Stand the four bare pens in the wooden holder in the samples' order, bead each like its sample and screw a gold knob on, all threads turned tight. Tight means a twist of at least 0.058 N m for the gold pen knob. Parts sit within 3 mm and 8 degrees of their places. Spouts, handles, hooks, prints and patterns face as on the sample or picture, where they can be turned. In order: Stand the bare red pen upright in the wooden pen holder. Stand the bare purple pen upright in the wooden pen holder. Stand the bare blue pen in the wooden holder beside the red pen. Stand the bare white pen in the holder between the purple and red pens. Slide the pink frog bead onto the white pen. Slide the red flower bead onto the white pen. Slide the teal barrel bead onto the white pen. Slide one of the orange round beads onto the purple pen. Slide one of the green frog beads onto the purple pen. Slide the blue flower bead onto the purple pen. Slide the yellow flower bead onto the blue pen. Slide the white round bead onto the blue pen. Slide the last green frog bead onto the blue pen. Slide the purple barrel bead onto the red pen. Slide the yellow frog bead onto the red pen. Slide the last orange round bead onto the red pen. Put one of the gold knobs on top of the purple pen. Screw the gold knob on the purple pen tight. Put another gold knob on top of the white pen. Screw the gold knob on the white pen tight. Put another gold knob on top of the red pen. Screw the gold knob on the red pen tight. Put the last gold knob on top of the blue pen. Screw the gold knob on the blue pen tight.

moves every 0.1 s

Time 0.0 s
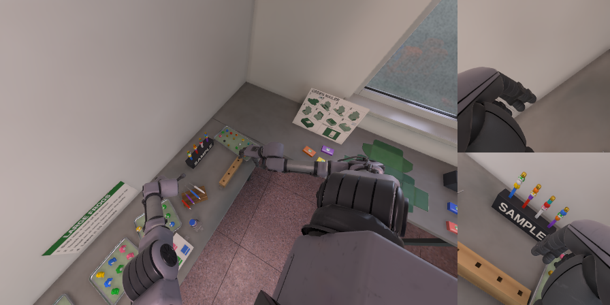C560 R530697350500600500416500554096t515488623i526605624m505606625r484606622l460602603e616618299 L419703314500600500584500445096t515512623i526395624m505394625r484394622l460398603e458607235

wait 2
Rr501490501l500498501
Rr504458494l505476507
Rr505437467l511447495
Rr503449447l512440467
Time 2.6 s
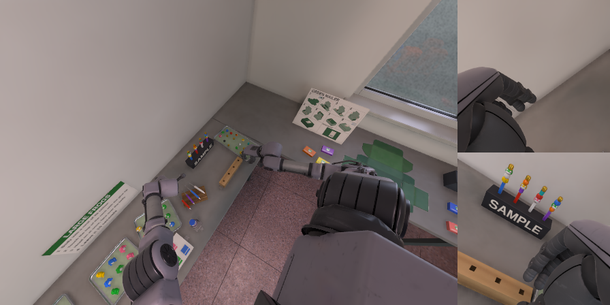C560 R529702354495600495423500563022t515528625i522565626m505564625r489540566l473538559e612624297 L419703314500600500584500445096t515512623i526395624m505394625r484394622l460398603e458607235

R499503502499502501500t500502500i500499500m500499500r500501500
R499504503499502501500
R498504503498502501500i500501500m500501500r500500501
R498503502498502501500m500501500
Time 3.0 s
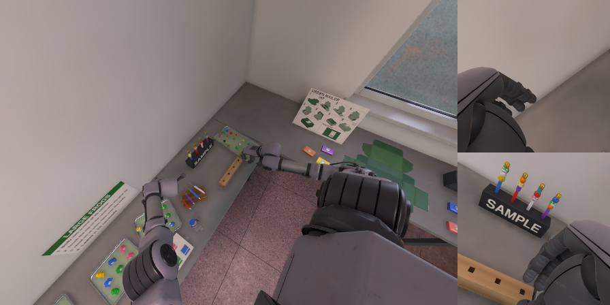C560 R528703355494600493424500565019t515530625i522564626m505563625r489540566l473538559e611625297 L419703314500600500584500445096t515512623i526395624m505394625r484394622l460398603e458607235

R499503502499503501500
R499504502499503501500
R498504502499502501500
R498503502499502501500
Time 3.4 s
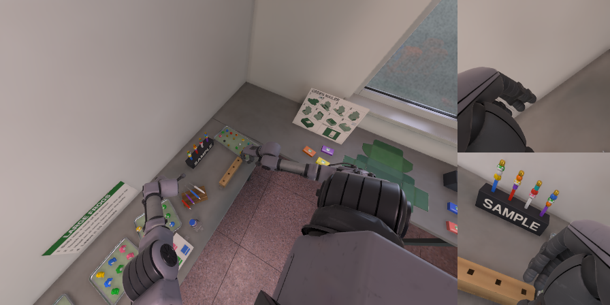C560 R528705356492599491427500568020t515529625i522564625m505564625r489540566l473538559e609627296 L419703314500600500584500445096t515512623i526395624m505394625r484394622l460398603e458607235

R499503502499502502500
R499504502498502502500
R498504502498502501500
R498503501499502500500
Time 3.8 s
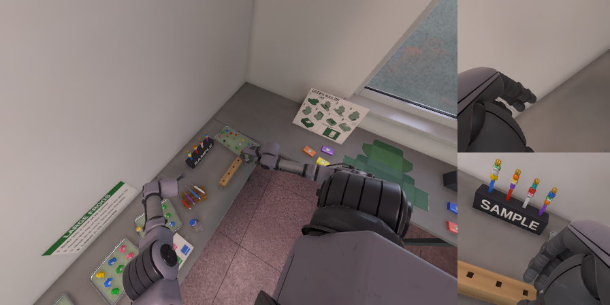C560 R527706356489599489429500570020t515529625i522564625m505564625r489540566l473538559e608628296 L419703314500600500584500445096t515512623i526395624m505394625r484394622l460398603e458607235

R499502501499502501500
R499502501
hold
hold
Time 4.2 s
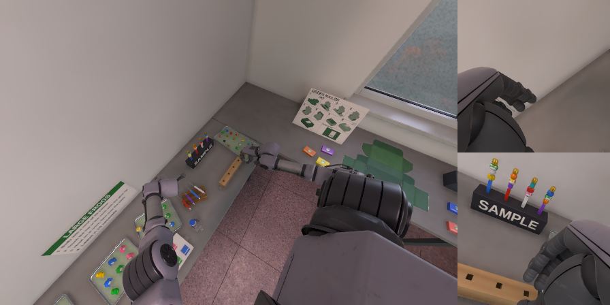C560 R526707357488599488430500572020t515529625i522564625m505564625r489540566l473538559e607629296 L419703314500600500584500445096t515512623i526395624m505394625r484394622l460398603e458607235

hold
hold
hold
L498501499
L495502498501499501500
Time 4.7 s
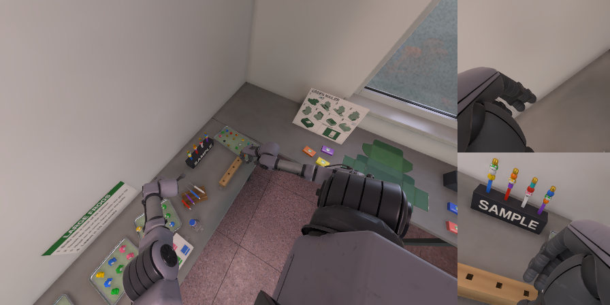C560 R526707357488599488430500572020t515529625i522564625m505564625r489540566l473538559e607629296 L418703314500600500584500445096t515512623i526395624m505394625r484394622l460398603e458608235

L491503496502497501500
L488504495503496501500
L484506492503495502500
L481507489503495503500e505523486
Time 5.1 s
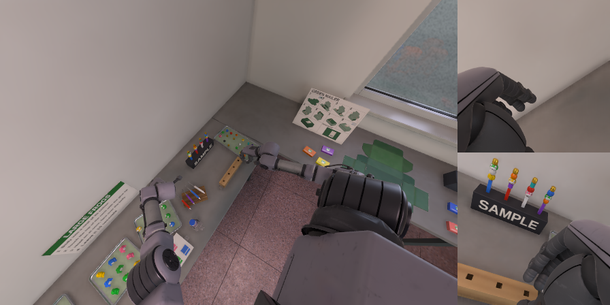C560 R526707357488599488430500572020t515529625i522564625m505564625r489540566l473538559e607629296 L413705311497600504587504451096t515512623i526395624m505394625r484394622l460398603e459612232

L478507485504494503500e506525484
L475507482504493504500e507525481
L474507477504493505500e509527479
L473507472504492506500
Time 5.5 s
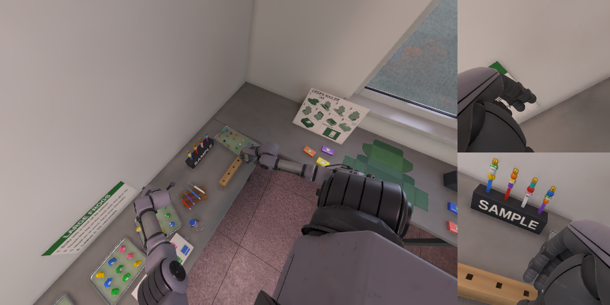C560 R526707357488599488430500571020t515529625i522564625m505564625r489540566l473538559e607629296 L402708303491599509591512460096t515512623i526395624m505394625r484394622l460398603e461623224

L473505466504492507500
R500500500 L473503461504492508500
L475501455504492509500
L477497451503492510500
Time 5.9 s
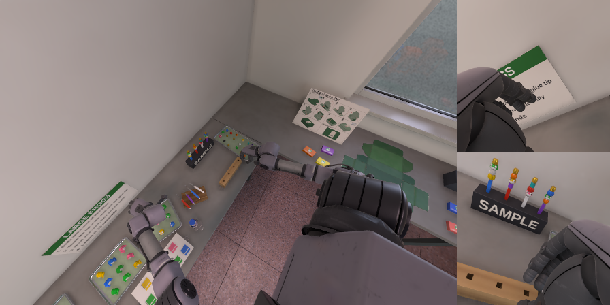C560 R526707357488599488430500571020t515529625i522564625m505564625r489540566l473538559e607629296 L391709287478597513593524471096t515512623i526395624m505394625r484394622l460398603e468635212

L480493447503492511500
L484489445502493511500
L488485444502494511500
L492479444501494512500
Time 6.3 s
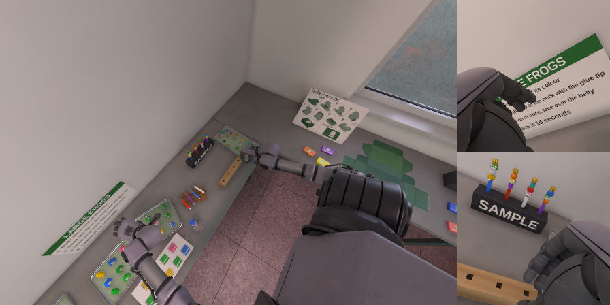C560 R526707357488599488430500571020t515529625i522564625m505564625r489540566l473538559e607629296 L384703263462592513590539481096t515512623i526395624m505394625r484394622l460398603e478646196

L498475446501495513500
L503470447501497513500
L507466450500498512500
L510462454500499512500
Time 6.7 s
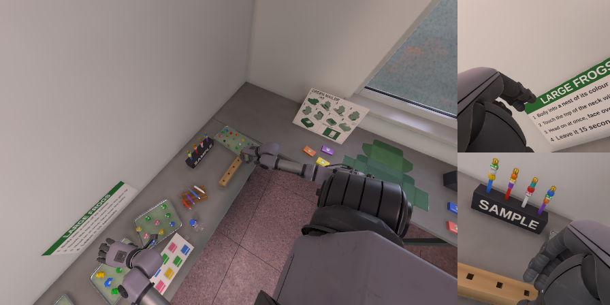C560 R526707357488599488430500571020t515529625i522564625m505564625r489540566l473538559e607629296 L386689242446584512582555485096t515512623i526395624m505394625r484394622l460398603e490652178

L514461460500499512500
L518460465500500512500
L520458469500501511500
L521460474501502510500
